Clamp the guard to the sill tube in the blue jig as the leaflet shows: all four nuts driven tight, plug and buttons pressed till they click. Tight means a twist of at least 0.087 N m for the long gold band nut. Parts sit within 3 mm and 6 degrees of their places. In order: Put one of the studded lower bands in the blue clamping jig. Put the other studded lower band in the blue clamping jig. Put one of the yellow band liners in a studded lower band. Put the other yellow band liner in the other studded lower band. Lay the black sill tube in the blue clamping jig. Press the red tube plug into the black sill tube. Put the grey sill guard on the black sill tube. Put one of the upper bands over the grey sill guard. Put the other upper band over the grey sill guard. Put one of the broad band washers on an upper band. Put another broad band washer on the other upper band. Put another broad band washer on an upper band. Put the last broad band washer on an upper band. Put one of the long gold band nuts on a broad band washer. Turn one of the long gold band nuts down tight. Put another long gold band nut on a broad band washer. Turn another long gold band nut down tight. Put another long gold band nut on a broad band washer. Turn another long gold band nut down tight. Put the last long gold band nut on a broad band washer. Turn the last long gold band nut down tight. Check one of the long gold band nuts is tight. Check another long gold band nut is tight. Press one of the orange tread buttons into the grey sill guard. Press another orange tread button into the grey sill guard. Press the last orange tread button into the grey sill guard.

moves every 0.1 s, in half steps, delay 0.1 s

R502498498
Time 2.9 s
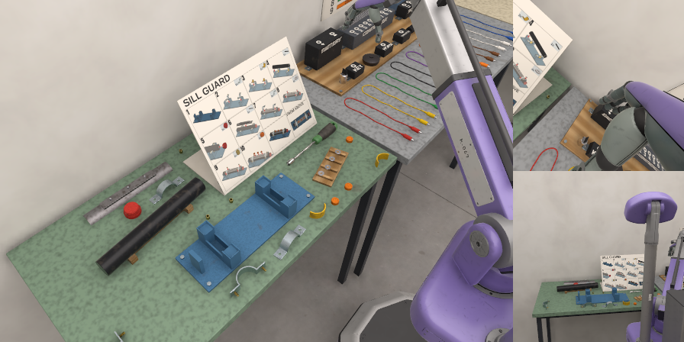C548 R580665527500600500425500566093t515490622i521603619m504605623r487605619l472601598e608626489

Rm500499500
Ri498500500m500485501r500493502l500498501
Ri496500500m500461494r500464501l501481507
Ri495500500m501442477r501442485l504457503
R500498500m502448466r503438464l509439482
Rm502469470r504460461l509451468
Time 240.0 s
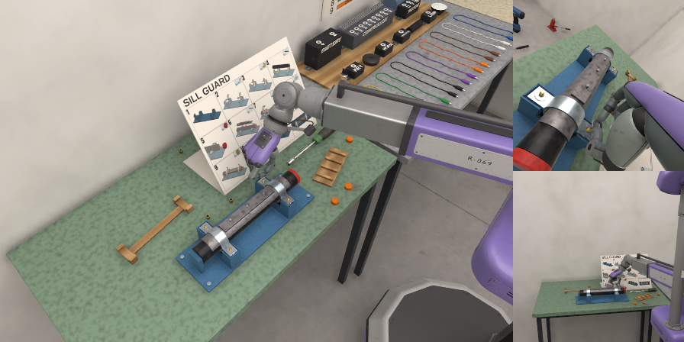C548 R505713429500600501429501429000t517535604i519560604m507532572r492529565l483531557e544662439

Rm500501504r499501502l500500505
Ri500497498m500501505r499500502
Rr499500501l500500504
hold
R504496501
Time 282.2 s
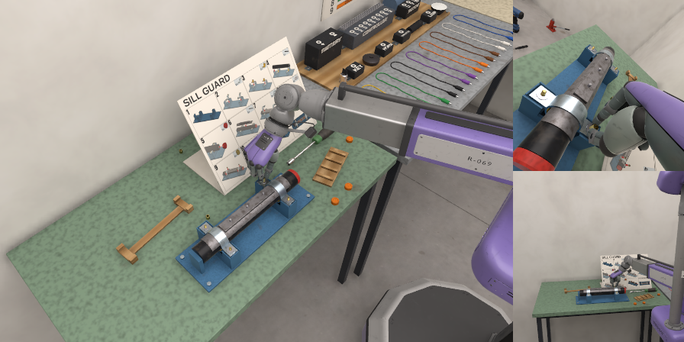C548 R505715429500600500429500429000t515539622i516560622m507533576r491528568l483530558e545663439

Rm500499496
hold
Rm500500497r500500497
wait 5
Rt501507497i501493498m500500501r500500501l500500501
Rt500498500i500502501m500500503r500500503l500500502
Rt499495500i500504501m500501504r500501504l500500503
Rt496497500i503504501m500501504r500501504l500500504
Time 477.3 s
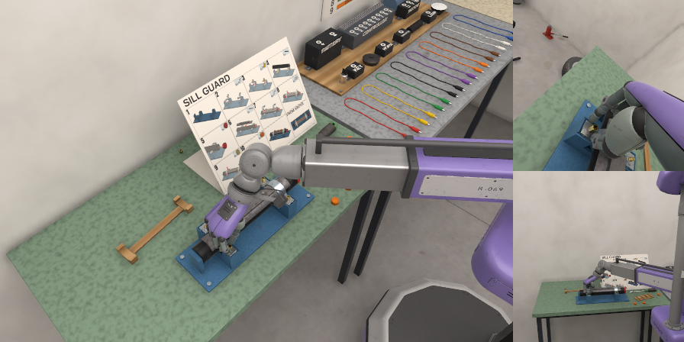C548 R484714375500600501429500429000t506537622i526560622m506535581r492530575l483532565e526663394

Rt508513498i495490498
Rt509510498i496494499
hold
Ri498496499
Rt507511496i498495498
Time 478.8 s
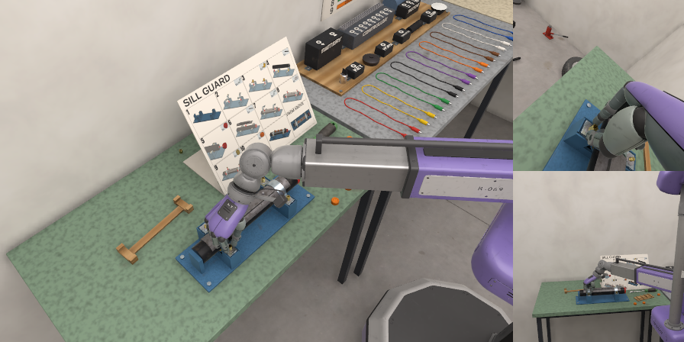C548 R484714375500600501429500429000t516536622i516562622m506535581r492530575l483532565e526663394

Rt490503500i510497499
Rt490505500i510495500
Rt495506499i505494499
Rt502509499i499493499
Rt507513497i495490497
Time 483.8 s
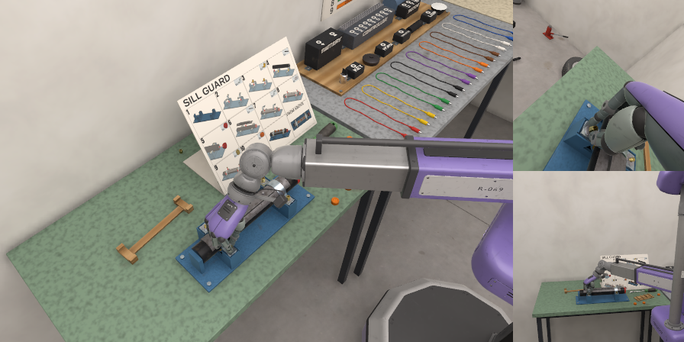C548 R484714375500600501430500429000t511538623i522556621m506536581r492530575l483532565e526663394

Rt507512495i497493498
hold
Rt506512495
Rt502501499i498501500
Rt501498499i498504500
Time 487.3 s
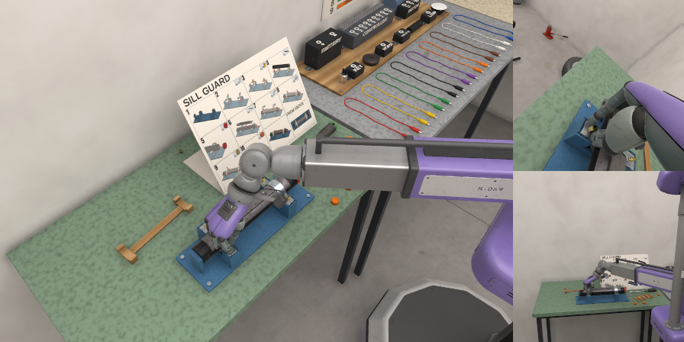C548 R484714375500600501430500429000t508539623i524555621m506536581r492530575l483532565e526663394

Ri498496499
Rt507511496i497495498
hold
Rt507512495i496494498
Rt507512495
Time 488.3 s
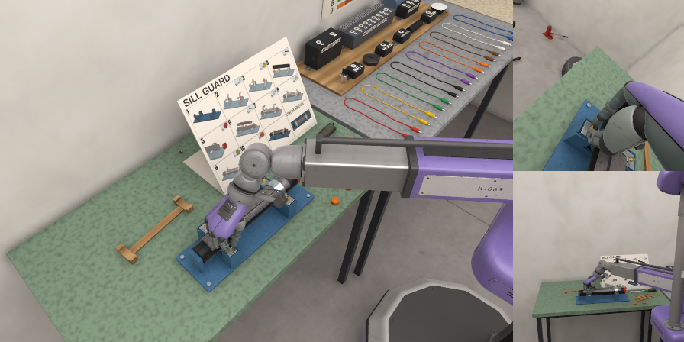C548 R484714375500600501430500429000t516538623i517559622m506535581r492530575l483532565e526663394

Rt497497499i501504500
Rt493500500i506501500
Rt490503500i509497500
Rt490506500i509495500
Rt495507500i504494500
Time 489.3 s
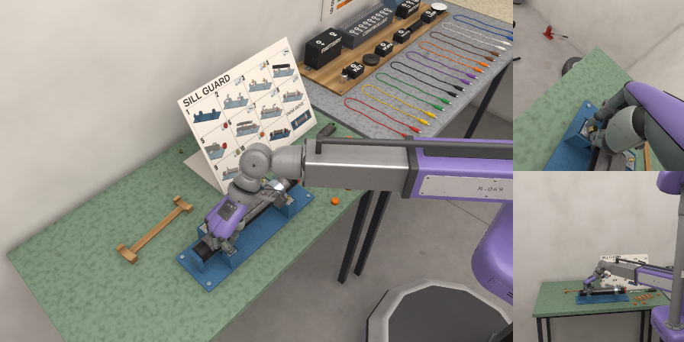C548 R484714375500600501430500429000t509539623i523554621m506536581r492530575l483532565e526663394

Rt507510497i497495499
Rt507511496i497495498
hold
Rt507512495i497493498
hold
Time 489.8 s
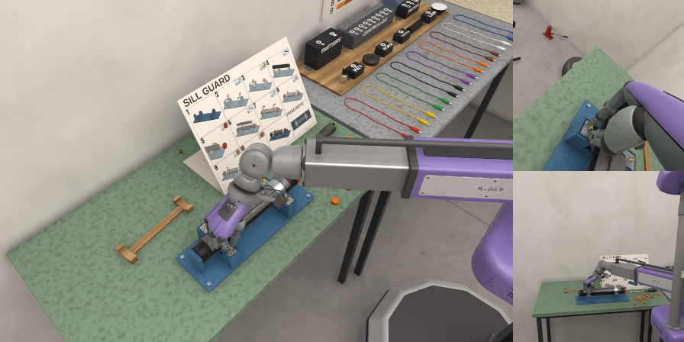C548 R484714375500600501430500429000t512538623i520558622m506535581r492530575l483532565e526663394

Rt506512495
hold
Rt501499499i499503500
Rt501496499i499506500
Rt500497499i500506500
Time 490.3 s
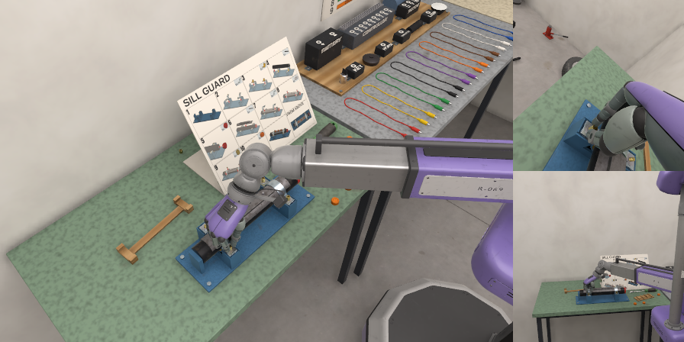C548 R484714375500600501430500429000t516538623i517559622m506535581r492530575l483532565e526663394

Rt495499500i504503500
Rt491502500i508499499
Rt489505500i510496499
Rt493506499i507495499
Rt499508499i501493499
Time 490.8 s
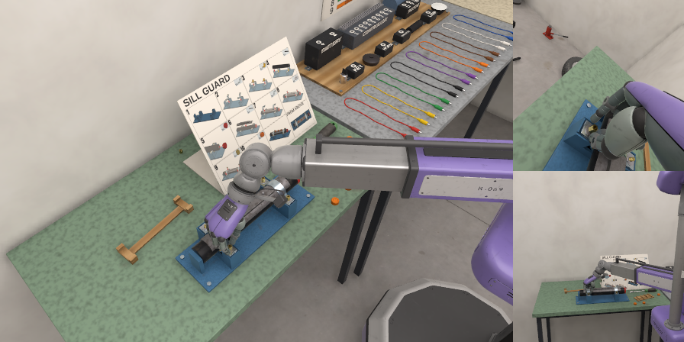C548 R484714375500600501429500429000t508537622i524562622m506535581r492530575l483532565e526663394

Rt505511498i496491498
Rt508513497i495490497
Rt508510498i497494499
Ri498496499
Rt507510497i498495499
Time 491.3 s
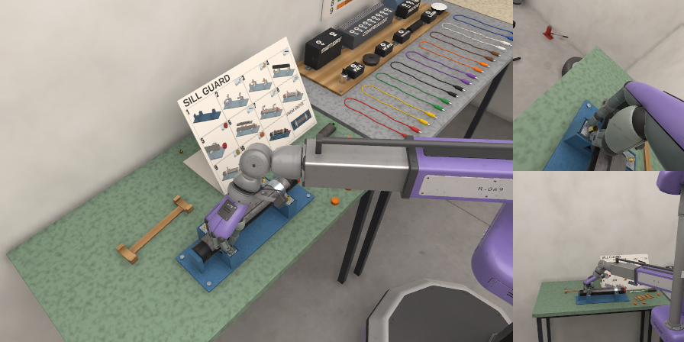C548 R484714375500600501430500429000t509539623i523555621m506536581r492530575l483532565e526663394

Rt507510496i497494498
Rt507511496i497494498
Rt507511495
Rt507512495i498493497
hold
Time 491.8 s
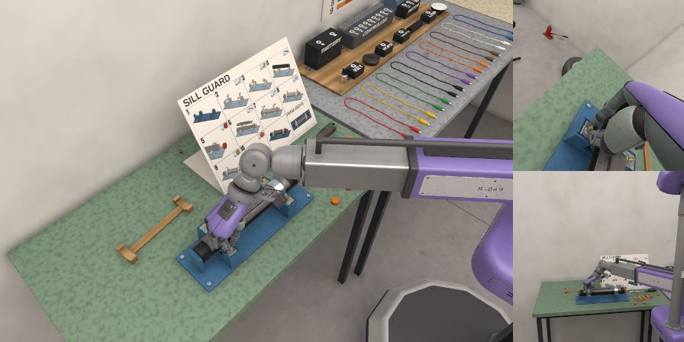C548 R484714375500600501430500429000t512538623i519557622m506535581r492530575l483532565e526662394

Ri499491497
Rt502500499i498502500
Rt501497499i498505500
Rt501496499i499505500
Rt497498500i502504500
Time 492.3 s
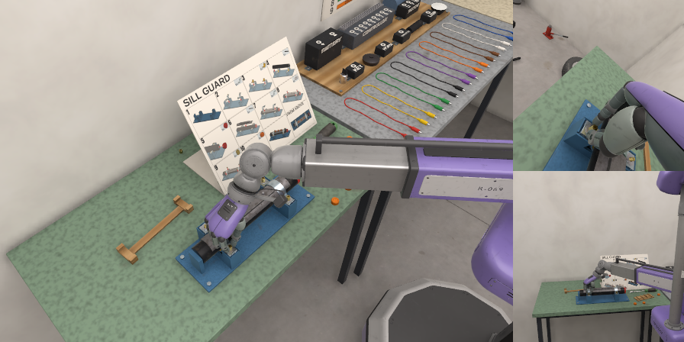C548 R484714375500600501429500429000t515537622i516561622m506535581r492530575l483532565e526663394

Rt493500500i507501500
Rt490504500i510497500
Rt491506500i509495500
Rt496507500i503493500
Rt503510499i498492499
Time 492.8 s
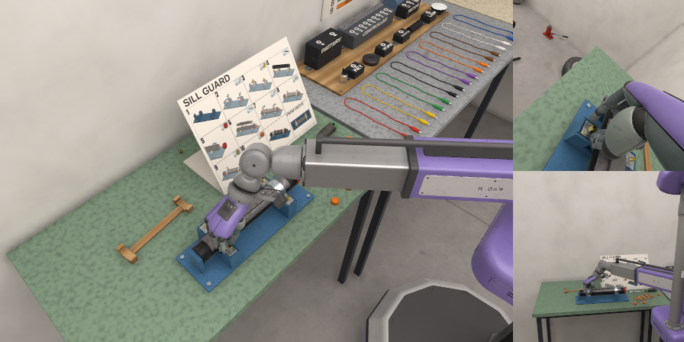C548 R484714375500600501429500429000t507537622i526561622m506535581r492530575l483532565e526663394

Rt507513497i495490497
Rt509511498i496493498
Rt507510497
Rt507510497i498496499
Rt507511496i498495498
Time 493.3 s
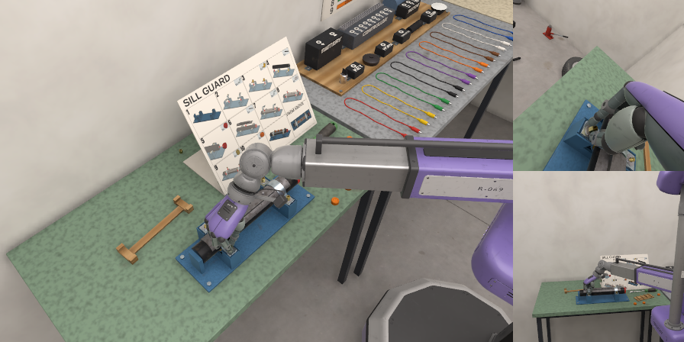C548 R484714375500600501430500429000t510538624i523555621m506536581r492530575l483532565e526663394

Ri497494498
Rt507511495
Rt507511495i497493497
hold
Rt506512495
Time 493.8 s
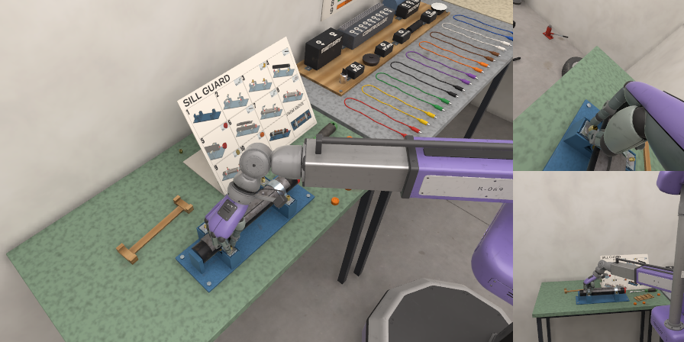C548 R484714375500600501430500429000t513538623i519558622m506535581r492530575l483532565e526663394

Rt502511496
Rt502506497i500496499
Rt501499499i499503500
Rt501496499i498506500
Ri499505500
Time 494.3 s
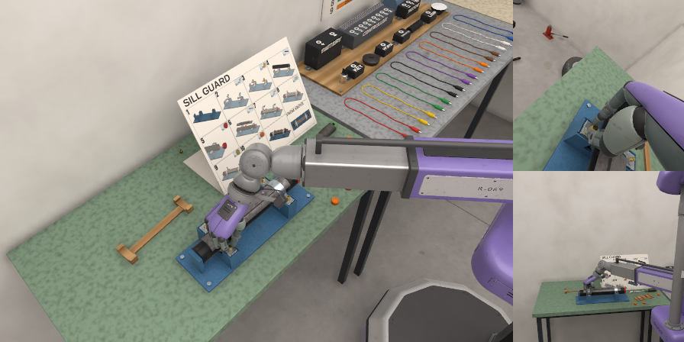C548 R484714375500600501430500429000t515538622i517560621m506535581r492530575l483532565e526663394

Rt500498500
Rt499499500
hold
Rt500499500i500499500
Rt500498500i500501501m500501504r500501502l500500503
Ri500498501m500501506r499501503l499501505
Rm500501505l499501505
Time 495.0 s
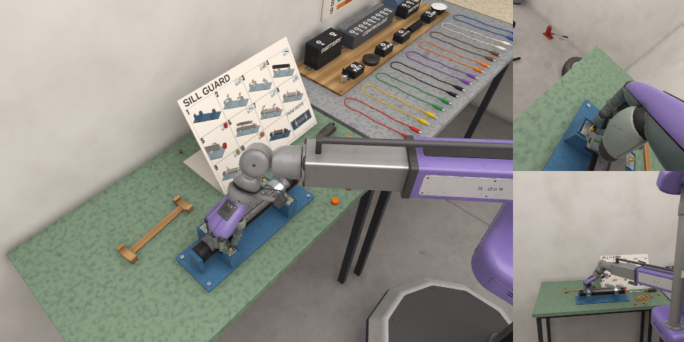C548 R484714375500600501429500429001t515533622i516564622m506535582r492530576l483532566e526663394

Ri500496499m500501503l500501504
Ri500499500l500500501
Ri500501500l500500501
R502500502
R502502502498500500500
hold
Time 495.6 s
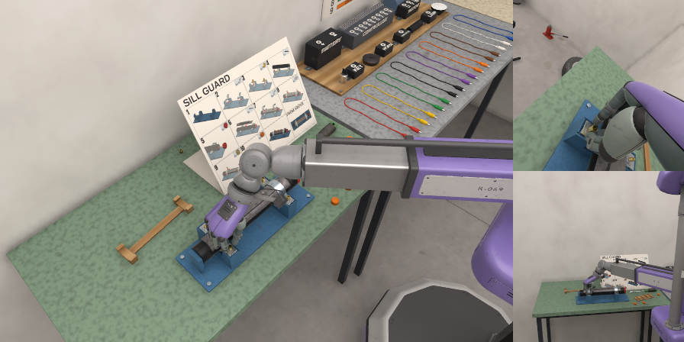C548 R484714375500600501429500429002t515533622i516563622m506536587r491531578l482532570e526663394

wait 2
Rt500501501i500498500
Rt500504500i501495499
Rt500505500
Rt500505500
Rt499504500i499503500
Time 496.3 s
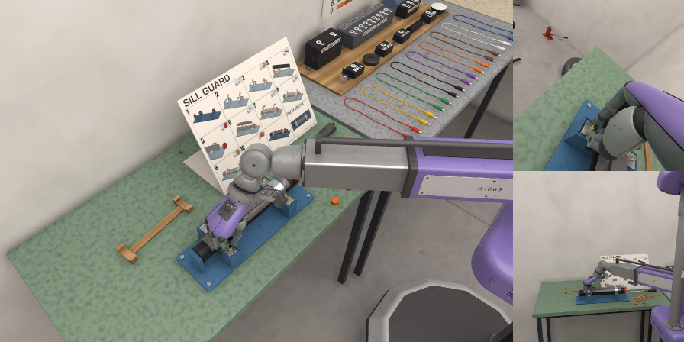C548 R484715375500600500429500429000t515536622i516560622m506536587r491531578l482532570e526663395

Rt500498500i499505501
Rt501502498i500499500m500500499r500500498l501500500
R502498500t501506497i501493499m500498496r501499496l501499496
Rt501507497l502499496
Rt500509497i501492498m500498496r500499496l502499496
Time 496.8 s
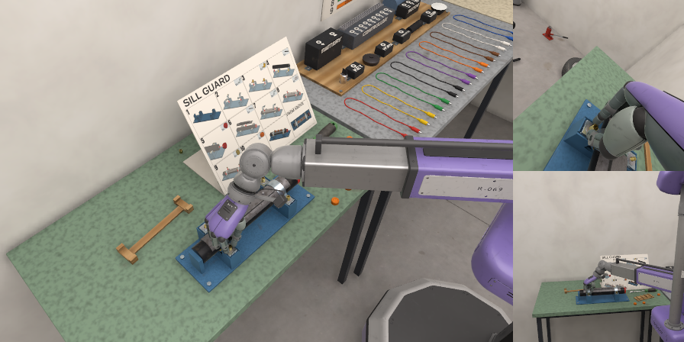C548 R484715375500600500429500429000t516538621i516560622m506536586r491531577l482532569e526663395

Rm500498496r500499496l502500496
Rm500498496r500499496l501499496
Rt501509497m500499496r500499496l501499496
Rm501499496r500499496l500499496
Rm501499496r500499496
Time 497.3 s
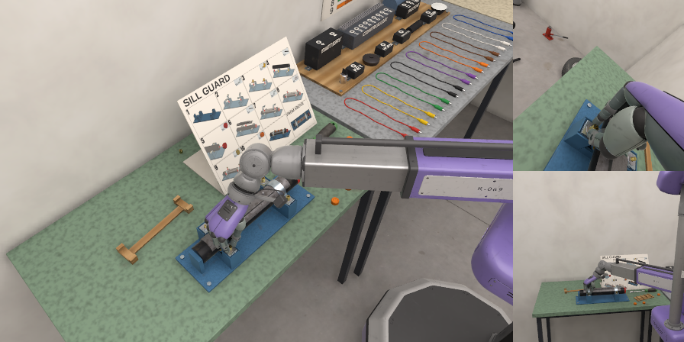C548 R484715375500600500429500429000t515539621i516559622m506533579r492529571l484530561e526663395

Rm500499496r500499496l500500498
Rm500499496r500499496l500501498
Rm500499496r500500496
hold
Rm500500497
hold
Rm500501498r500501498
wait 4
Rt501508497i501492498m500500501r500500501l500500501
Rt500498500i500502500m500500503r500500503l500500502
Rt499495500i500505500m500501504r500500504l500500503
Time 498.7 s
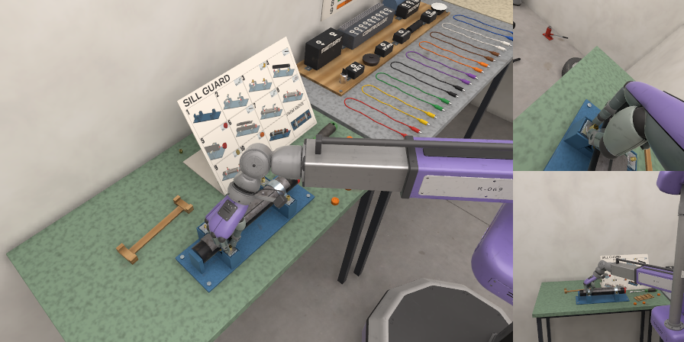C548 R484715375500600500429500429000t515539621i516559622m507533571r492529565l483531557e526663395

Rt497496500i503504500m500501504r500501504l500500504
Rt493499500i507501500m500501504r500501503
Rt490504500i509497500r500501503l500500503
Rt491505500i508495500m500501503
Rt497507500i503494500r500500502l500501502
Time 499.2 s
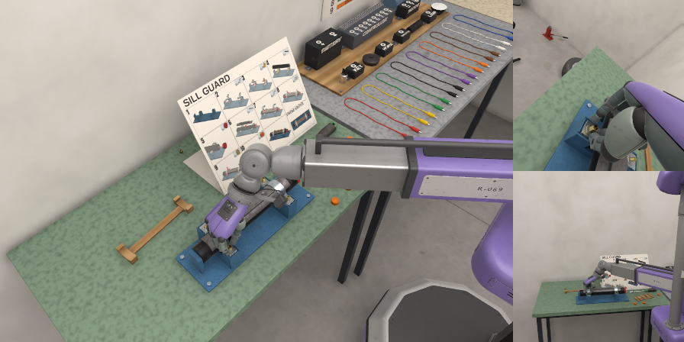C548 R484715375500600500429500429000t509536621i523562622m507534577r492530570l483531561e526663395

Rt504509499i498492499m500501502r500500502
Rt508512497i495490497
Rt510509498i496493498m500500502l500500501
hold
Ri498495498r500501501l500500501
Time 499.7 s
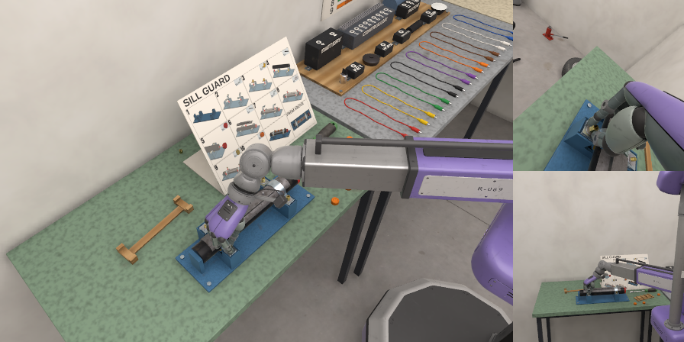C548 R484715375500600500430500429000t508540622i523555621m507536578r492530573l483532563e526663395

Rt507508497i497494498m499499502
Rt508509496
Ri497494498
Rt508510495m500500502
Rt507511495i498492497l500500501
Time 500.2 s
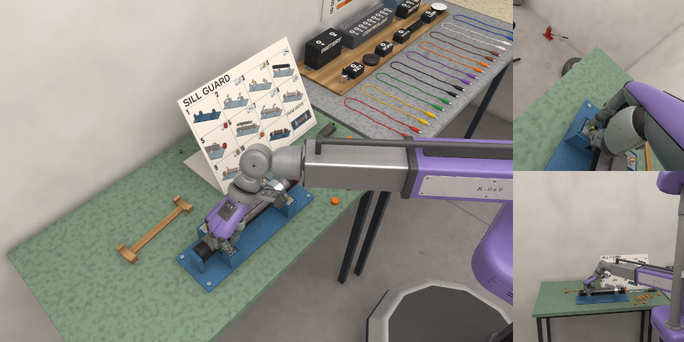C548 R484715375500600500430500429000t511539622i520557622m506535579r492531574l483532564e526663395

hold
Rt503500499i498501500
Rt502497499i499503500
Rt502496499i499505500r499500501
Rt499497500i501504500
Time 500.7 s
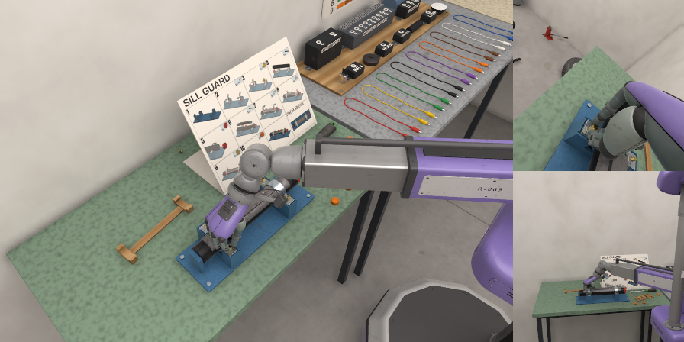C548 R484715375500600500429500429000t516537621i516560622m506535581r492531574l483532565e526663395

Rt494499500i505502500
Rt490502500i509498500
Rt489505500i509495500
Rt494506500i506494500
Rt501508500i500493499
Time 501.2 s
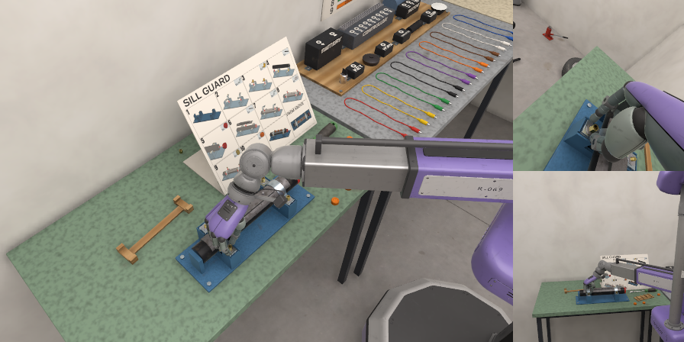C548 R484715375500600500429500429000t507536621i525561622m506535581r491531575l483532565e526663395

Rt507510498i496490497
Rt509512497i495490497
Rt508508498i496495498
hold
Rt508508497
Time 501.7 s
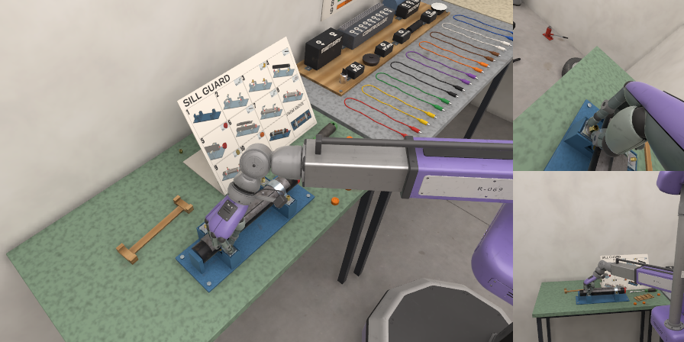C548 R484715375500600500430500429000t508540622i523555621m507536581r491531575l483532565e526663395

Rt508509496i498494498
Ri497493498
Rt507510496
Rt507510496i497492498
Ri499491497
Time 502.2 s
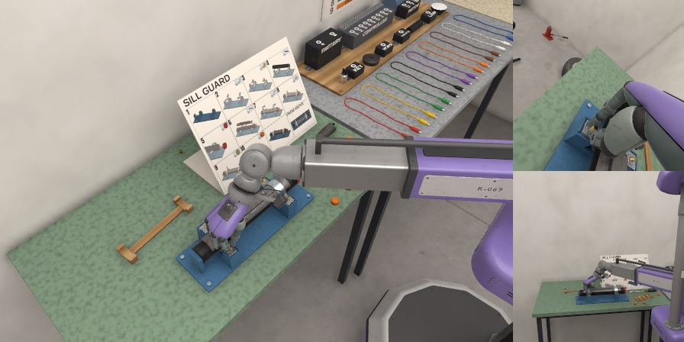C548 R484715375500600500430500429000t513539622i519558622m507535581r491531575l483532565e526663395

Rt506511495
Rt502499499i499503500
Rt501496499i499505500
hold
Rt496498500i503503500
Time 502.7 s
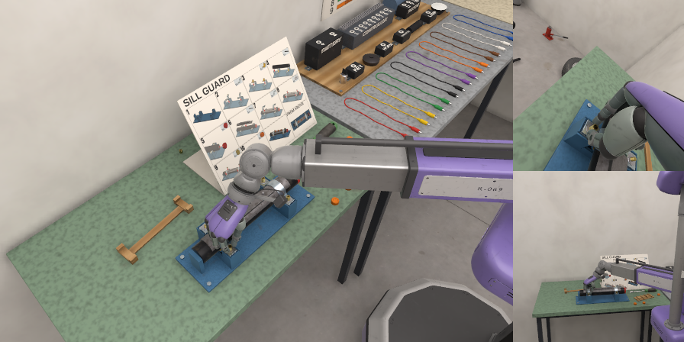C548 R484715375500600500429500429000t516537621i516561622m507535581r491531575l483532565e526663395

Rt492501500i508500500
Rt489504500i510496500
Rt492506500i508494500
Rt497507500i502493500
Rt504509499i497491499
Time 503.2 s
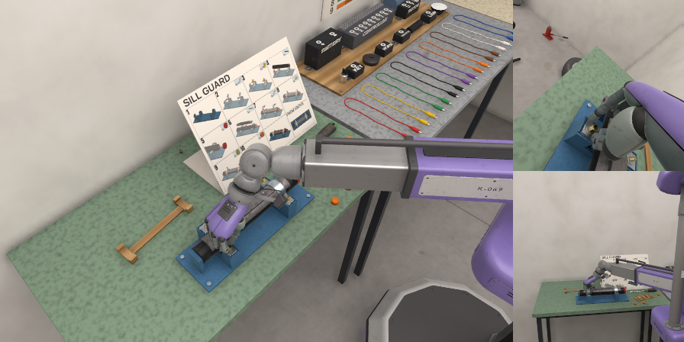C548 R484715375500600500429500429000t506538621i526560622m506535581r491531575l483532565e526663395

Rt508512497i495490497
Rt509509498i496494498
Rt508508498
Rt508508497
Ri498495498
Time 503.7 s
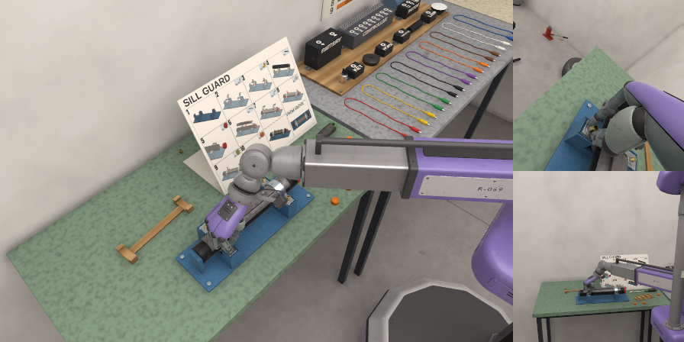C548 R484715375500600500430500429000t509539622i523555621m507536581r491531575l483532565e526663395

Rt508509496i497494498
Ri497493498
Rt508510496i497492498
Ri498491497
Rt506511495
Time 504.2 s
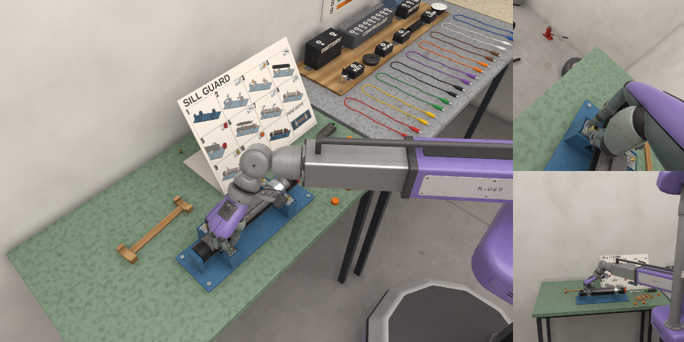C548 R484715375500600500430500429000t513539622i519558622m507535581r491531575l483532565e526663395

Rt502500499i498502500
Rt501497499i499504500
Rt501496499i499505500
Rt499497500i502503500
Rt494499500i506501500
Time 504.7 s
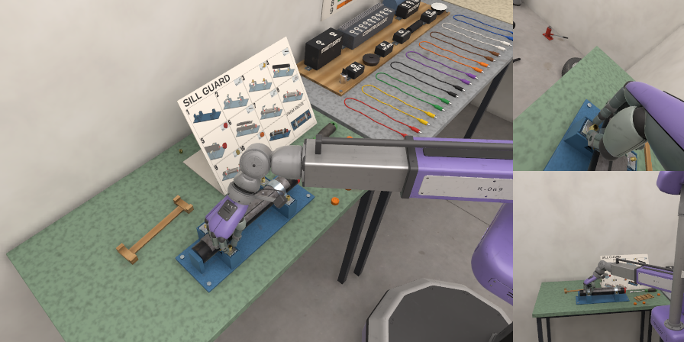C548 R484715375500600500429500429000t516536621i516562622m507535581r491531575l483532565e526663395

Rt490503500i510497500
Rt489506500i509495500
Rt495507500i505494500
Rt502508499i499492499
Rt507511498i495490498
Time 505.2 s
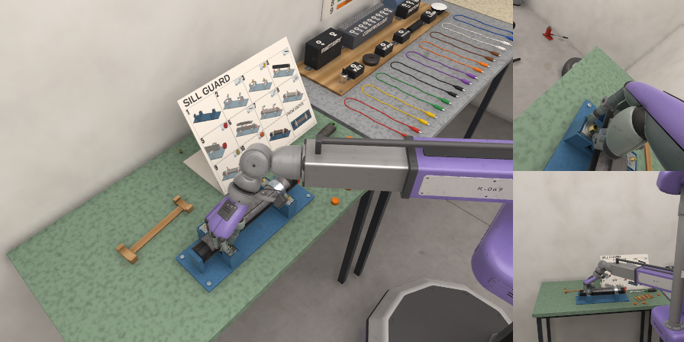C548 R484715375500600500429500429000t505538622i527559622m506536581r491531575l483532565e526663395

Rt509512497i495490497
Rt508508498i497495498
Ri498496499
Rt508509497i497496499
Rt508509496
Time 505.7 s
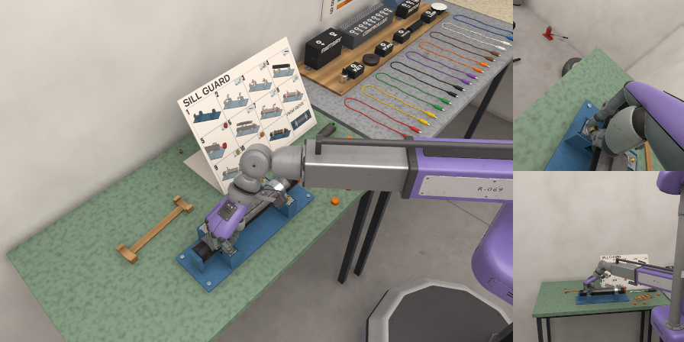C548 R484715375500600500430500429000t508539622i523554621m507536581r491531575l483532565e526663394

Rt509509496i497494498
Rt508510496i497493498
Rt508511496
Rt507511495
hold
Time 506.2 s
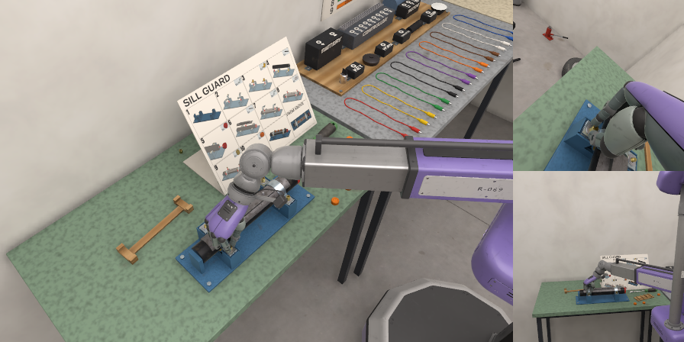C548 R484715375500600500430500429000t513538622i518557621m507535581r491531575l483532565e526663395

Rt502499499i499504500
Rt502496499i499506500
Rt500496499i499506500
Rt496498500i504503500
Rt491502500i508499499
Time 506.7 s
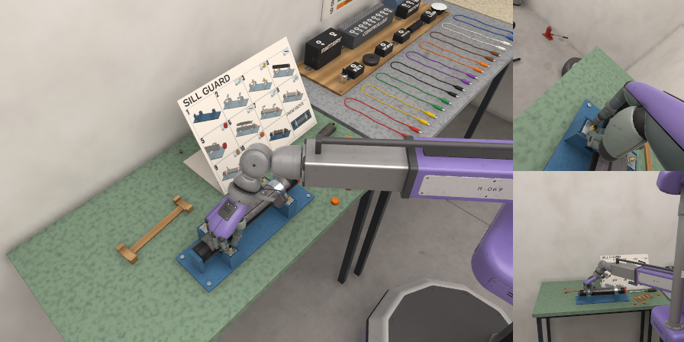C548 R484715375500600500429500429000t516535621i516563622m506535581r491531575l483532565e527663395

Rt489505500i510496499
Rt493506500i507494500
Rt499507500i501493500
Rt506510498i497491498
Rt508512497i495490497
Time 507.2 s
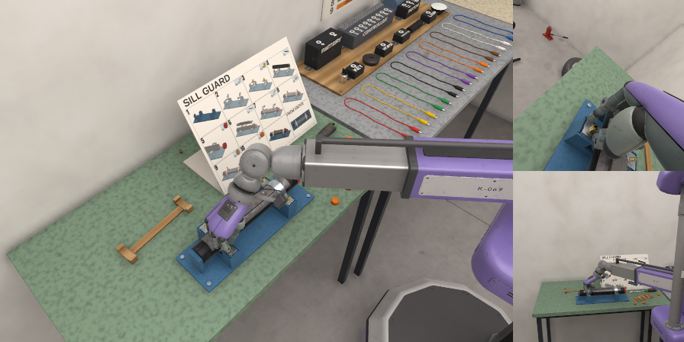C548 R484715375500600500429500429000t505538622i526558622m506536581r491531575l483532565e526663395

Rt508509498i496494498
Rt508508498
Ri498495498
Rt508509496i498495498
Ri497494498
